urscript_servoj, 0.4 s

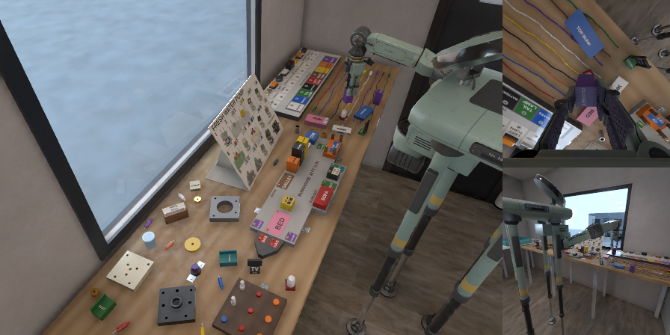R joints 84 112 -79 95 -68 98 136, 649 -270 955, 0 -2 -100, -85 52 -1, 31. Torso joints 581. Base. Camera -72 1039 1814, 53 -50 -69, -69 -72 0
servoj([1.4604, 1.9468, -1.3846, 1.6610, -1.1934, 1.7094, 2.3780])
rq_move(189)
set_torso([0.581])
set_base([0.000, 0.000, 0.0000])

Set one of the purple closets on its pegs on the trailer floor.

servoj([1.4721, 1.9144, -1.2349, 1.9731, -1.1225, 1.7215, 2.1859])
rq_move(210)
set_base([0.000, 0.000, -0.0001])
